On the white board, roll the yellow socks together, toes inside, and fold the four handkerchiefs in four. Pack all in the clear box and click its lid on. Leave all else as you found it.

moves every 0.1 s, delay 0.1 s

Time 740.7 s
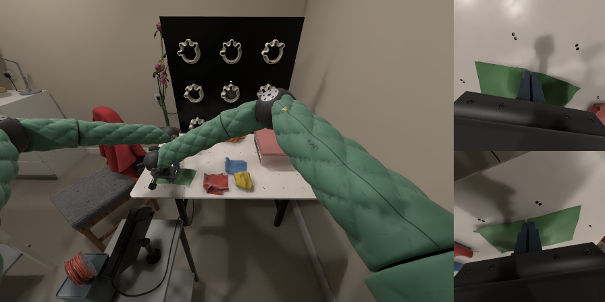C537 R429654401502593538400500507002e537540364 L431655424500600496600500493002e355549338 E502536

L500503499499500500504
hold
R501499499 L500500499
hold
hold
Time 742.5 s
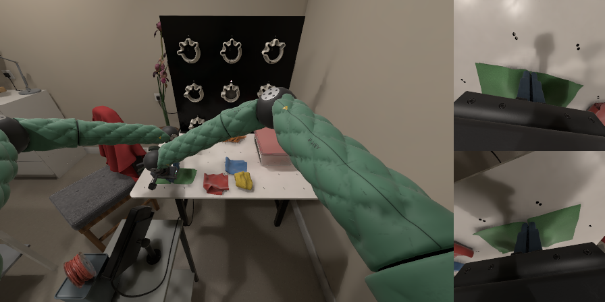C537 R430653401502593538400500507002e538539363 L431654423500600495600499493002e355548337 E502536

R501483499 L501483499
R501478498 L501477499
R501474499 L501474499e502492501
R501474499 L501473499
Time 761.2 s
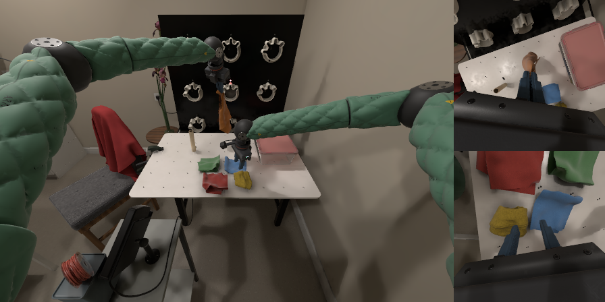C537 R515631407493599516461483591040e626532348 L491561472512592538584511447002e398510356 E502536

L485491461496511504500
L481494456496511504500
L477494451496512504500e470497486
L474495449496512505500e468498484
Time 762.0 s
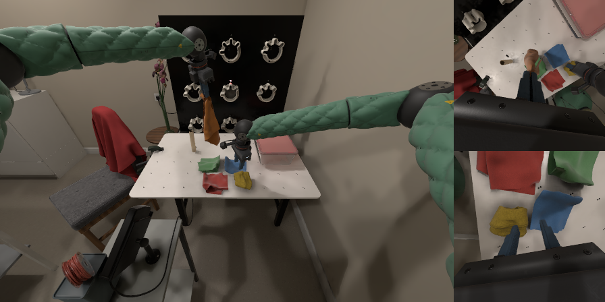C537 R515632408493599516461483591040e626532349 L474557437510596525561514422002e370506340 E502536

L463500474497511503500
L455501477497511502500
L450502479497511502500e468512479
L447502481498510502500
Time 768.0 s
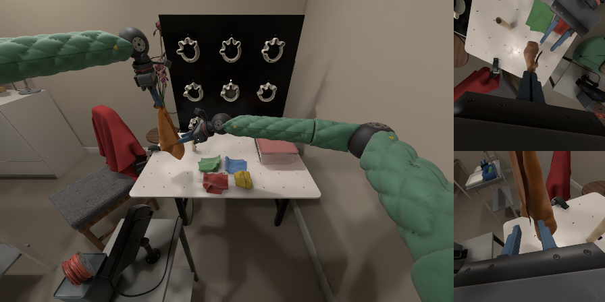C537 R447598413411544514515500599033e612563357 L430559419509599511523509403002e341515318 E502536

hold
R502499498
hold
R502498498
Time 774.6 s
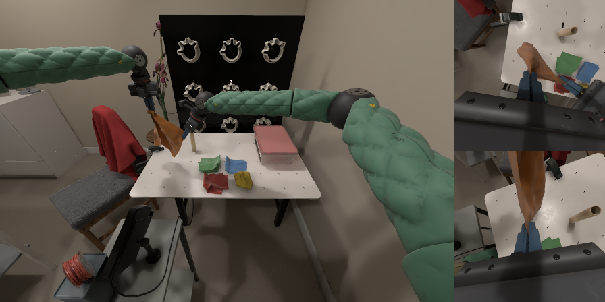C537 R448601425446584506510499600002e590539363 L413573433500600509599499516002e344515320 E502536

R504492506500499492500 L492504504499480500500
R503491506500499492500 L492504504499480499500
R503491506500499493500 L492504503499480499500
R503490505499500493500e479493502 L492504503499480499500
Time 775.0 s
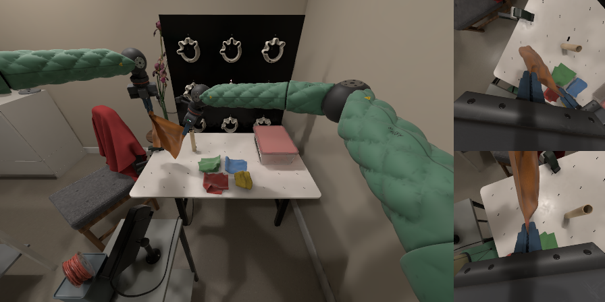C537 R448598428455589505508499600002e584534363 L410576434499600507592498540002e344516321 E502536

R504490505499500493500e478492502 L493504503499480500500
R503489505500499492500 L493504504499480500500
R504491506500499492500 L493504504500480500500
R503490506499499492500 L492504504500480499500e508503510
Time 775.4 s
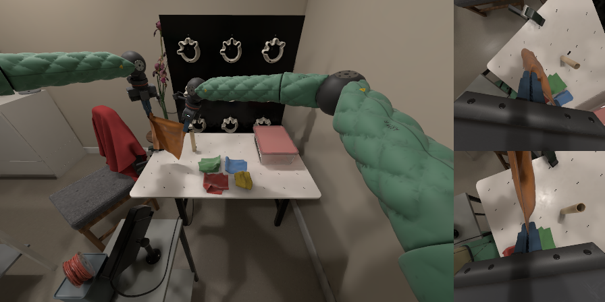C537 R449595430464593504508499600002e578528363 L407578436499600505577498564002e345516322 E502536

R503491507499500493500 L492504503499480499500e508502509
R502491506499500493500 L491504503499480500500
R501491507500499493500 L491505504499480500500
R500490508500499493500 L490506505499480500500
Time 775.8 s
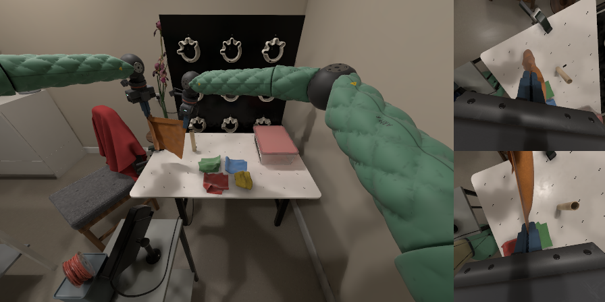C537 R449591434475597502506499600002e570524363 L404581438500600503553498585002e346516323 E502536

R499490508500499492500 L490506504499480500500
R499490508499500492500 L490506504499480500500
R499491507499499492500 L490506503499480500500
R500493506500499493500 L492505503499480500500
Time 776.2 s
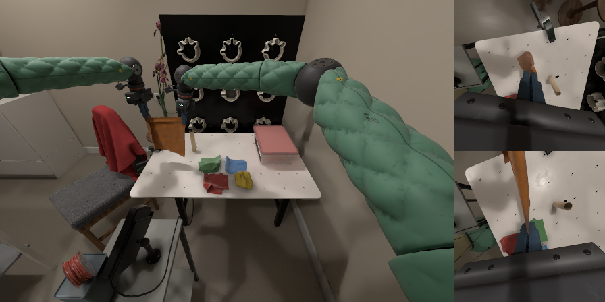C537 R447589437486599500505500600002e560522363 L400585440501600501527499596002e346518324 E502536

R502494504500499493500 L494503502499480501500e510502511
R503494502500500493500 L496501501499480501500e509501509
L497500500500487501500e508502509
hold
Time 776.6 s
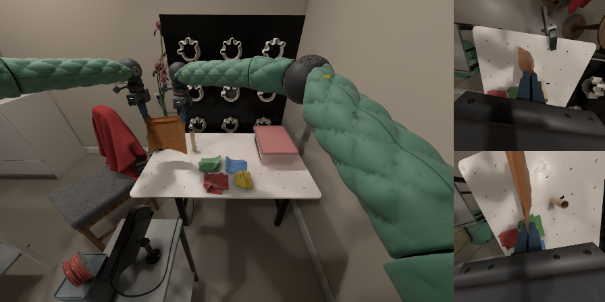C537 R447587439493600500505500600002e553520362 L399586441501600500505500600002e347517324 E502536

hold
hold
R501499499 L501498498
hold
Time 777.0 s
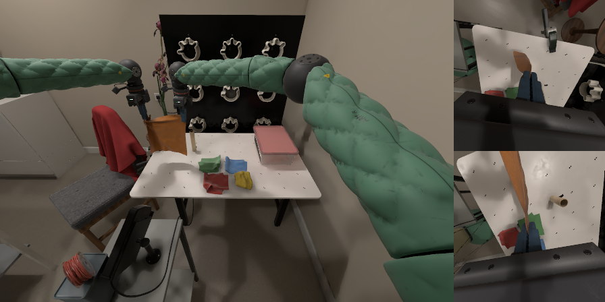C537 R447587439493600501505500600002e554520362 L399586441500600500505500600002e347517324 E502536

hold
hold
hold
hold
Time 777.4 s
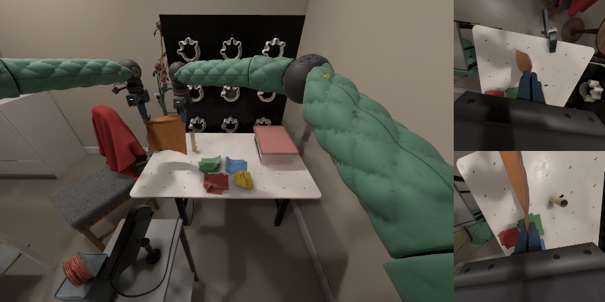C537 R447587439493600501505500600002e554520362 L399586441500600500506500600002e347517324 E502536

hold
hold
hold
hold
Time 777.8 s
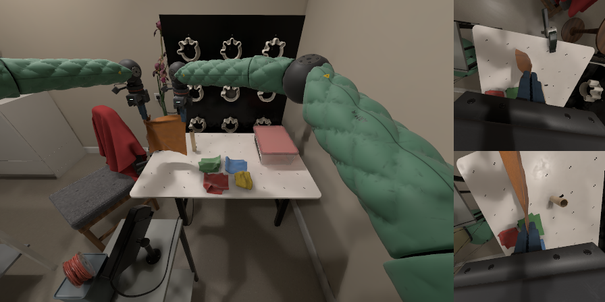C537 R447587439493600501505500600002e554520362 L399586441500600500506500600002e347517324 E502536

hold
R502500500 L502501501501504495500
R502503502 L502505503502509489500
R502506504 L501511506502512486500
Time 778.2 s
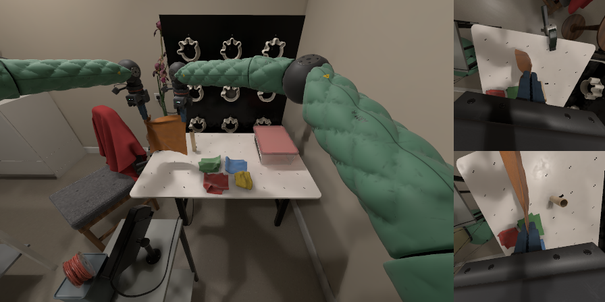C537 R447588439493600501505500600002e553521362 L399587442507600501512498599002e345520324 E502536

R502508506 L501514509503512486500
R504510509 L500518510503512486500
R505512509 L500519510503512486500
R505511509 L500518510502512486500
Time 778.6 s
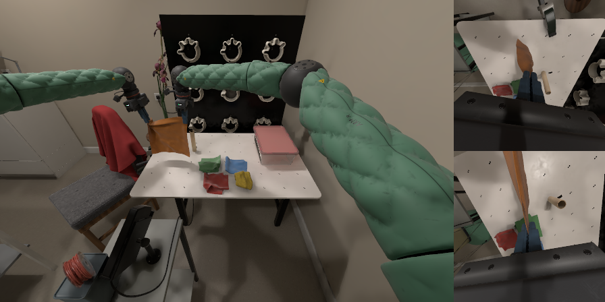C537 R448593443493600500505500600002e552524363 L399595446527596501528491596002e344529324 E502536

R504509507 L501515509502511487500
R503506505 L502511506503512487500
R502504503 L502506503503511487500
L502502501502507491500
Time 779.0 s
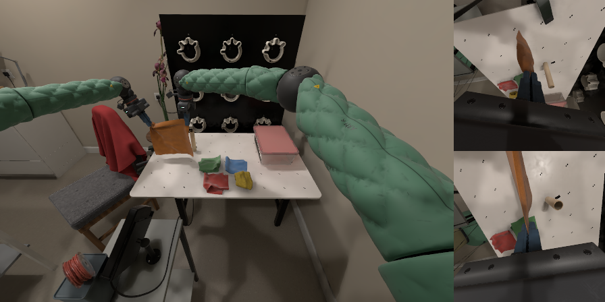C537 R449597446493600501505500600002e551527363 L399601449546589498541481589002e344538326 E502536

hold
hold
L501497498
hold
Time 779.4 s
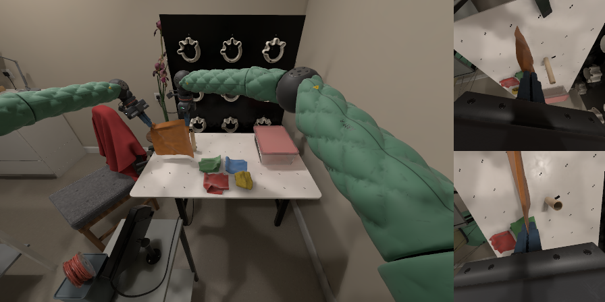C537 R449597446493600501505500600002e551527363 L399601450547588498542480589002e344539326 E502536

R501499499
hold
hold
L501498499
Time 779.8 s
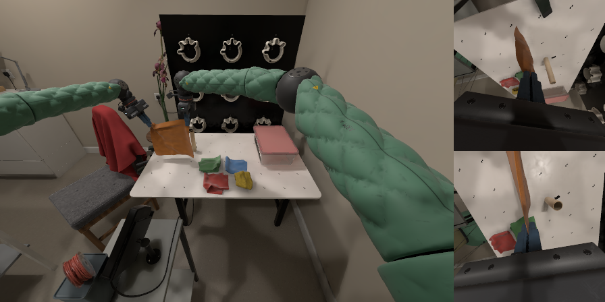C537 R449597446493600500505500600002e551527363 L399601449547588498541480589002e344539326 E502536

hold
hold
R501502497 L501503497
R501507496 L501509496
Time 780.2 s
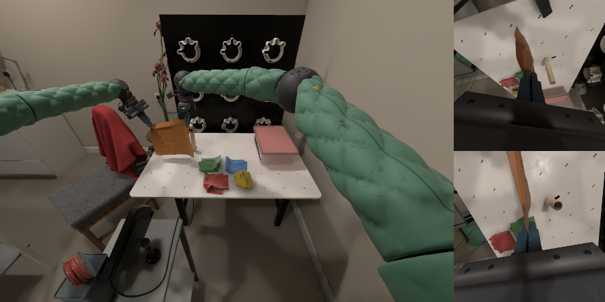C537 R449597446493600501505500600002e551527363 L399601449547588498542480589002e344539326 E502536

R501513494 L501515494
R501515492 L501516493
R501514489502499500500 L500515489501501500500
R501511487504500500500 L500513486502501500500
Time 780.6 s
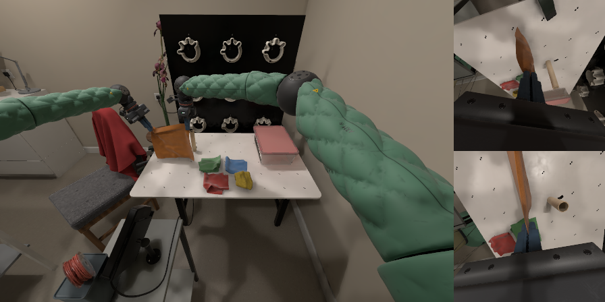C537 R449604443493600501505499600002e553529363 L399608447547588498542479588002e342542324 E502536

R501509482505500500500 L500510481503500500500e494505494
R500509478505500500500 L500508478e493505493
R500511475505500500500 L499509476502500500500
R499513475505500500500 L499512475502500500500
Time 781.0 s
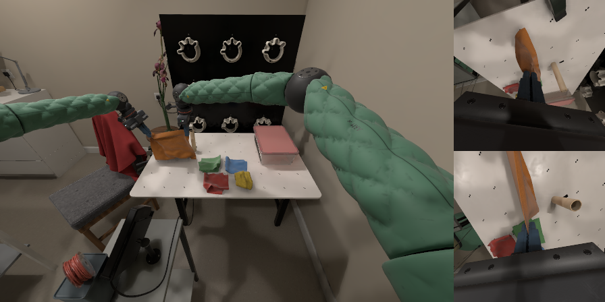C537 R449610434493599509505491599002e559527364 L398614438547588501542476588002e336543318 E502536

R499519472507500499500 L499518472503499500500
R499521470509500499500 L499520470503497501500
R500524468511500499500e498497499 L499523467502497502500
R500527467511500500500e495497499 L499525466502497502500
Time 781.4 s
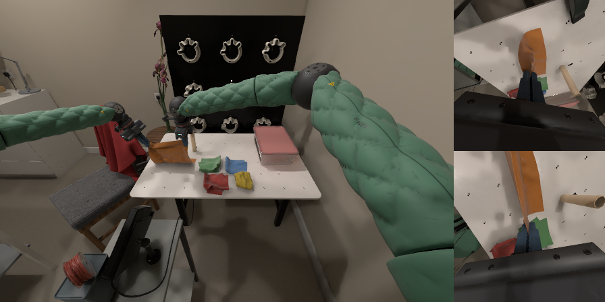C537 R448618424494598521505480598002e562523363 L398622427546589506540474588002e329546307 E502536

R499529466511499500500 L499526466502496503500
R499528466512500500500 L498526468502495503500e491505485
R499530466512500499500 L499527468501495503500
R499530466512500499500 L499527469501495503500
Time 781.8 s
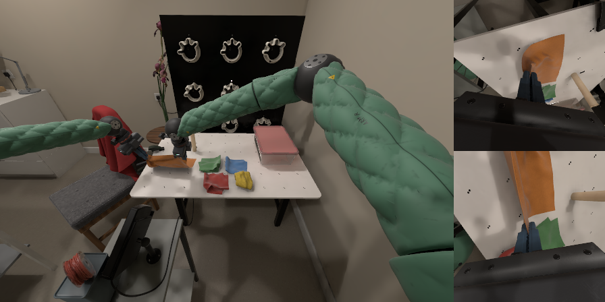C537 R447631409495592538504462592002e560519363 L397634413541590511534473590002e323547298 E502536

R499529466510500499500 L499525470501495502500
R499531464508500500500 L499526470500495502500
R499530465506500500500 L499525471499495502500
R500528466506500499500e478516502 L500523473499496502500
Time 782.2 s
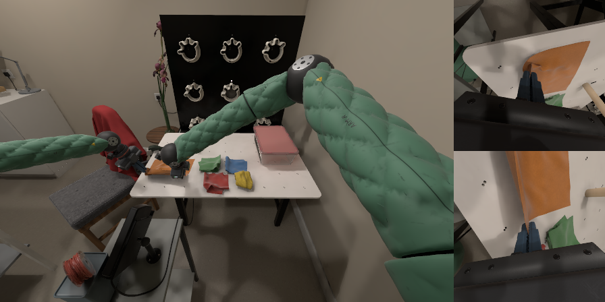C537 R447644396495587548504452588002e554522363 L397646402538592514529474592002e319550290 E502536

R500522473507500499500 L499518478499496502500
R500515481507500500500 L499512484499495502500
R501507490 L501506491
hold
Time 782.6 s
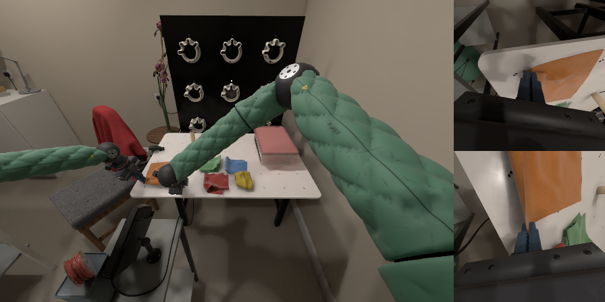C537 R447650389495584555504446584002e548525364 L396650397536592515524475594002e318552287 E502536

hold
hold
R500498499 L500500496500500500516
L500499493500500500534
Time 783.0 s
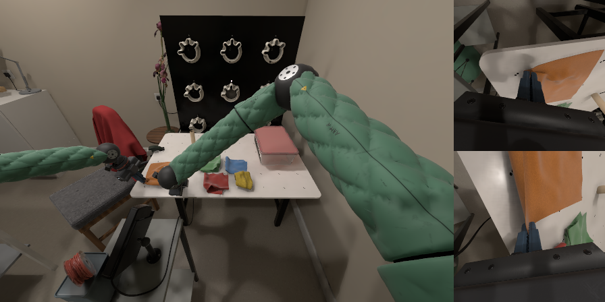C537 R446651389495584554504446584002e548525363 L396650397536592515524475594002e317552286 E502536

L499498489
L499495487500500500530
L497489487
L495484488
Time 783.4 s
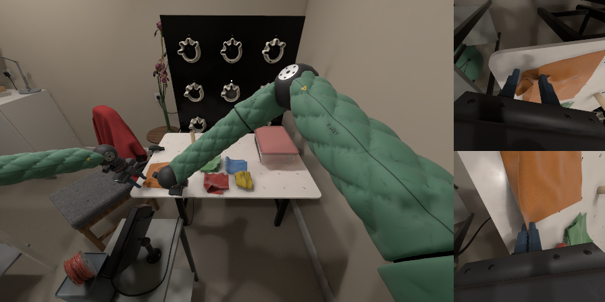C537 R447650389495584554504446584002e548525363 L395649392536592515524475594038e316552282 E502536

L493480490
L494478493499500501500
L496480496497497503500
L500483498494494505500
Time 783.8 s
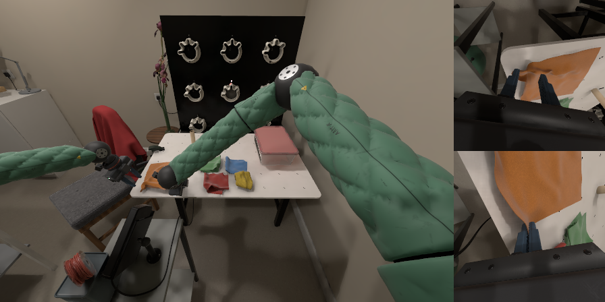C537 R447650389495584554504446584002e548525364 L393642389534593514523477595038e314551277 E502536

L502486499492493507500e507492519
L503486499492492508500e508490521
L502488499493492508500
L502490499493493507500
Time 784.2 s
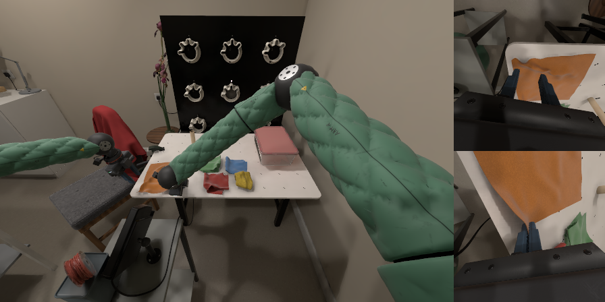C537 R447650389495584554504446584002e548525363 L393637389523597507514489598038e316547282 E502536

L502491499492493507500
L502494498493493507500
L501496498495495505500
hold
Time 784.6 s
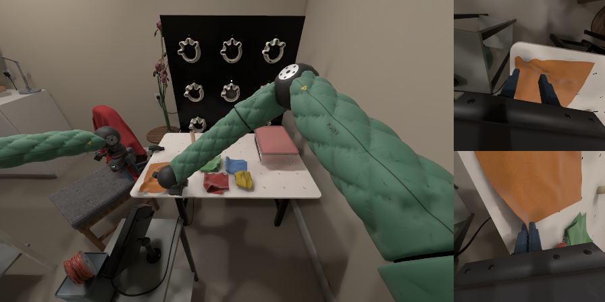C537 R446650389495584554504446584002e548525363 L393635389514599500506500600038e318545287 E502536

hold
hold
R501498497500500500515
R501498495500500500522
R501496492
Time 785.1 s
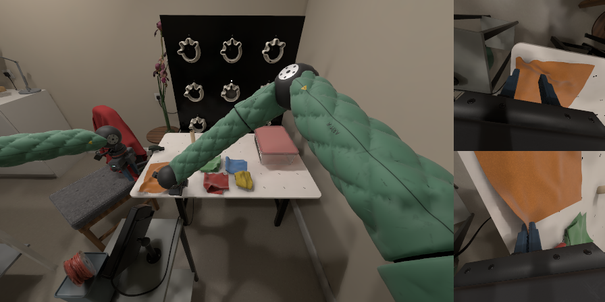C537 R447650389495584554504446584004e548525363 L393635389514599499505500600038e318545288 E502536

R500495490501500500512 L502499500500500500504
R500493487 L502499503500498501500
R500490485500500500503 L503500508500497503506
R500487485e494494498 L504501513500496504500
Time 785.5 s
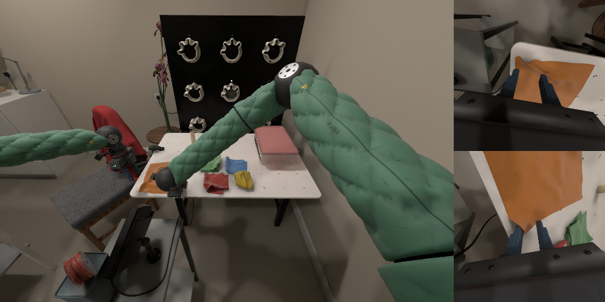C537 R446648385496584555504445584030e548523363 L393635390513599499504500600044e319544290 E502536

R500484489499500500505 L505502516500495504500
R501480495495500500500 L505502517500495504500
R502478502489500500505 L504502515500496504500
R502478509486499500500 L504502514501496504500
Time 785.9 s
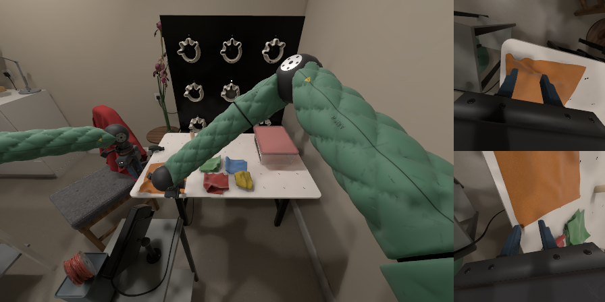C537 R446641382496587548504452587040e551518362 L395637398507600500497501600044e323544298 E502536

R501481514486499500500 L504502512501496504500
R501489520486499500500 L503503510500497503500
R500498525486500500503 L502503507500498502500
R499504532487500501500 L502503505
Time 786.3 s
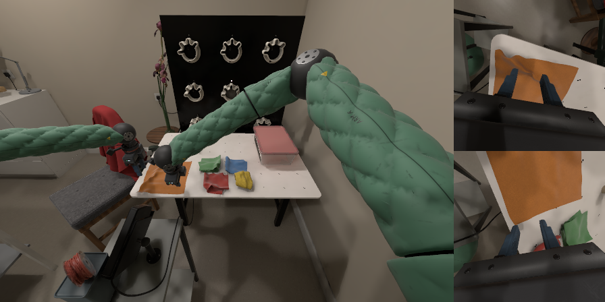C537 R446636388496595532503468595043e558520363 L396638402503600500492500600044e326543303 E502536

R499505537487499501500 L502503505500499501500
R499506537487499500500 L502502504500499501500e508499513
R499505534487499500503 L502502503500499502500
R499503526487499501500 L501501501501499502500
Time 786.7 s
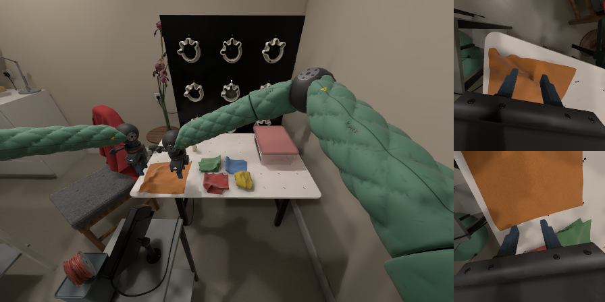C537 R445639403495599514502487599046e559532365 L396640404502600500491500600044e327543305 E502536

R500502516488499501500 L501500500500499501500
R500500507493500500500 L501498499500499500500
hold
hold
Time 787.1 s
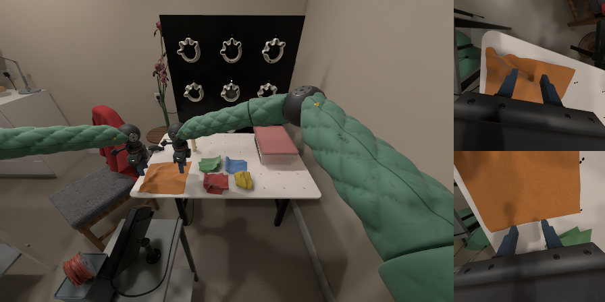C537 R445641409495600499501501600046e558539365 L396641404501600500490500599044e327543305 E502536

hold
hold
hold
R501499500
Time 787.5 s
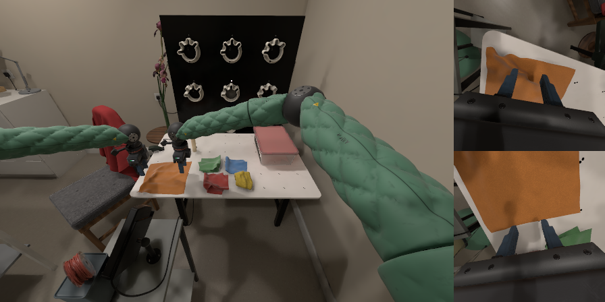C537 R445641409495600500501500600046e558539366 L396641404501600500490500599044e328543306 E502536

hold
R501498500
hold
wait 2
R500510501 L499511498
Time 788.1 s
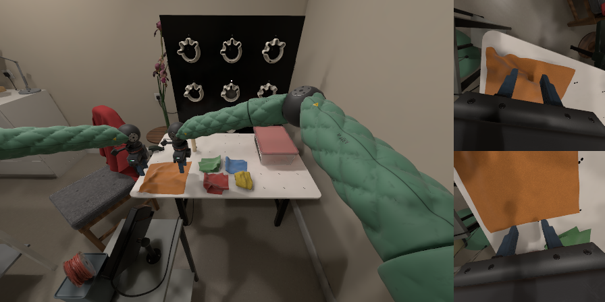C537 R445641410495600500502500600046e558539366 L396641404501600500490500599044e328543306 E502536

R500522502 L498522498
R500524501 L498524498
R501517500e490517500 L500517499
R501510499e490513500 L500511498
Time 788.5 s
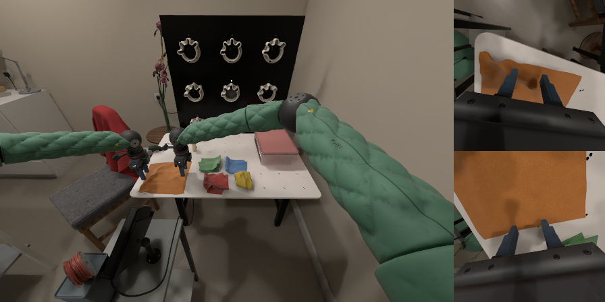C537 R445650410495600500502500600046e557544366 L396651404501600500490500599044e328546307 E502536

R501508498e490513500 L501509498
R501507499 L501506499
R501507499 L501506499
R501506499 L500505499
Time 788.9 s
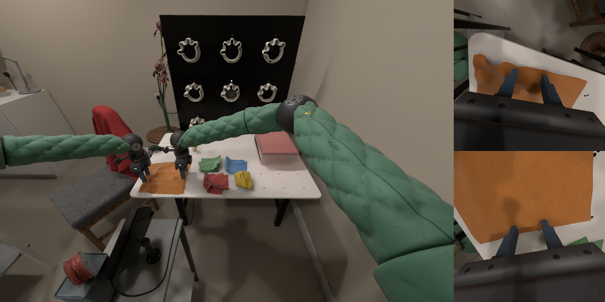C537 R445653411495600500502500600046e555546366 L396654404501600500490500599044e329547308 E502536

R501503499 L501503499
R501501499
R500501499500500500491 L500502499500500500494
hold
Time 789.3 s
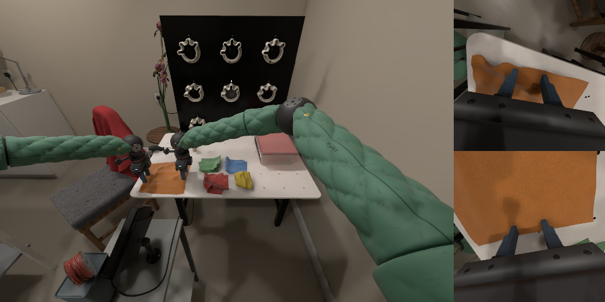C537 R444654411495600500502500600046e555547367 L395654404501600500490500599044e329548309 E502536

hold
hold
R501501498500500500503
hold
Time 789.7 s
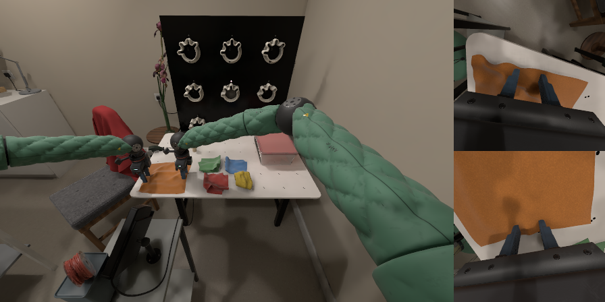C537 R444654411495600500502500600037e555547367 L395654405501600500490500599039e329548309 E502536

R501501498500500500496 L501502498500500500494
hold
hold
hold
R501501499500500501493 L501502498500500500494
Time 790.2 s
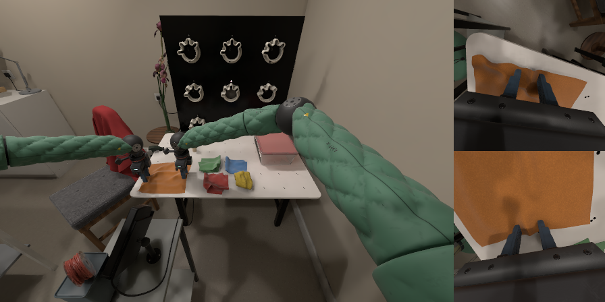C537 R444654411495600500502500600033e555547366 L395654405501600500490500599033e329548309 E502536

hold
hold
hold
R501501498500500500495 L500502498500500500494
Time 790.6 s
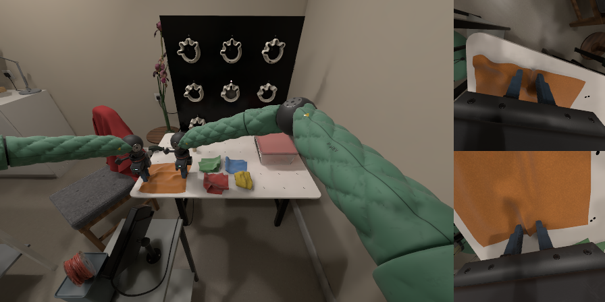C537 R444654411495600500502500600026e555547367 L395654405501600500490500599027e329548309 E502536

hold
hold
hold
R501501499500500500494 L501502498500500500494
hold
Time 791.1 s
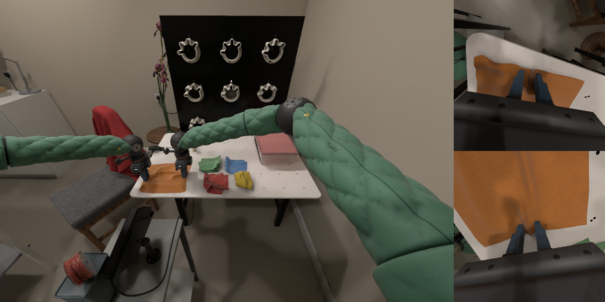C537 R444654411495600500502500600015e555547366 L395654404501600500490500599016e329548309 E502536

hold
hold
R501501498500500500495 L500502499500500500495
hold
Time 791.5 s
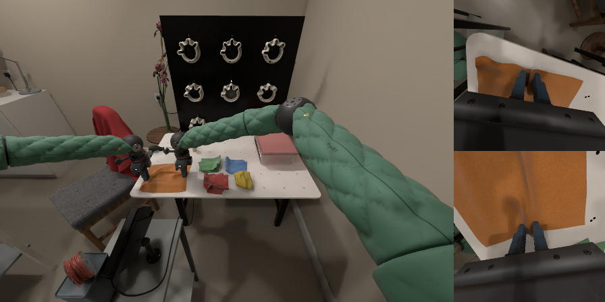C537 R444654411495600500502500600011e555547367 L395654405501600500490500599011e329548309 E502536

hold
L501502498
R501501499500500500496 L501502498500500500497
L501502498500500500497
R501501499500500500503
